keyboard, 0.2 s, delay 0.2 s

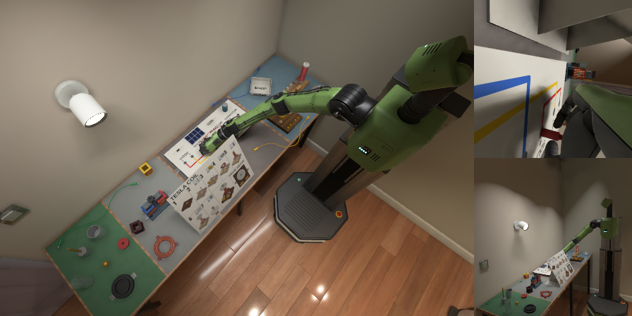R -188 1197 654, -79 55 28, -33 1 -94, 11, tips 17 28 106, 17 65 108, 7 44 65, -10 42 58. Base. Camera 1238, 1 90 44, 100 -1 0

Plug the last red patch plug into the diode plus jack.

> d8 r15 s1 q1 l2 z3 middle 0 0 2 ring 0 -1 2
